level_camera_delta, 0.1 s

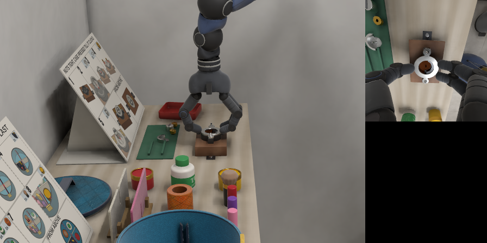R 50 610 1521, 0 100 0, 100 0 -8, 48, tips 0 -37 162, 15 33 160, -15 33 160. Base. Camera 1459, -2 36 93, 100 5 0

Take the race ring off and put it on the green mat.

R500499500500500500484t500504496i500497500m500497499 B500500500
